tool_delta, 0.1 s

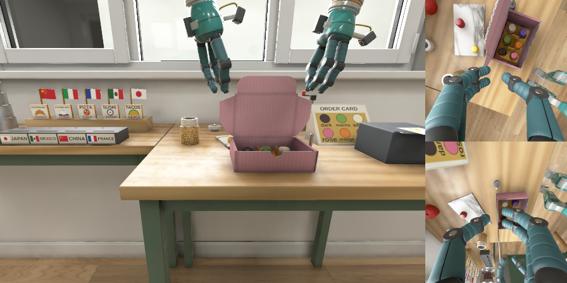R 235 3 475, -25 97 0, -1 0 -100, 20, tips 0 -19 146, 12 18 147, -12 18 146. L 18 3 439, 26 96 14, 30 6 -95, 19, tips 0 18 145, 12 -18 147, -12 -18 147. Base. Head 8 16. Camera 173, 0 28 96, 100 0 0

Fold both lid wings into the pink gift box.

R500500500500500500499t500500500i500500500m500499499 L503482500493498516501t500500500i500500500m500500500
